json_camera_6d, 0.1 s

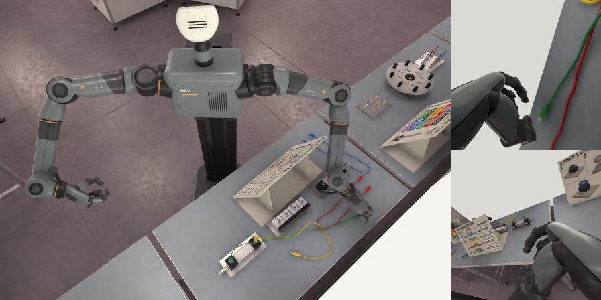R -455 142 1142, 68 -29 68, 58 77 -26, 12, tips 17 27 107, 26 66 109, 6 44 75, -13 40 67. L 603 269 1311, 63 37 68, -33 -67 67, 12, tips 17 -26 108, 26 -67 109, 6 -44 75, -13 -40 66. Base. Camera 1314, -4 -54 -84
{"right": {"position": [-0.455, 0.142, 1.142], "rotation": [0.447, -0.569, -0.690, 0.581, 0.771, -0.259], "gripper": 0.012, "thumb": [0.017, 0.027, 0.107], "index": [0.026, 0.066, 0.109], "middle": [0.006, 0.044, 0.075], "ring": [-0.013, 0.040, 0.067]}, "left": {"position": [0.603, 0.269, 1.311], "rotation": [-0.701, 0.647, 0.300, -0.332, -0.669, 0.665], "gripper": 0.012, "thumb": [0.017, -0.026, 0.108], "index": [0.026, -0.067, 0.109], "middle": [0.006, -0.044, 0.075], "ring": [-0.013, -0.040, 0.066]}, "base": [0.000, 0.000, 0.000]}

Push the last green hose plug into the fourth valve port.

{"right": {"position": [-0.455, 0.142, 1.142], "rotation": [0.447, -0.569, -0.691, 0.582, 0.771, -0.259], "gripper": 0.012, "thumb": [0.017, 0.027, 0.107], "index": [0.026, 0.066, 0.109], "middle": [0.006, 0.044, 0.075], "ring": [-0.013, 0.040, 0.067]}, "left": {"position": [0.599, 0.281, 1.327], "rotation": [-0.704, 0.642, 0.304, -0.325, -0.671, 0.667], "gripper": 0.013, "thumb": [0.017, -0.026, 0.108], "index": [0.026, -0.067, 0.109], "middle": [0.006, -0.044, 0.075], "ring": [-0.013, -0.041, 0.066]}, "base": [0.000, 0.000, 0.000]}
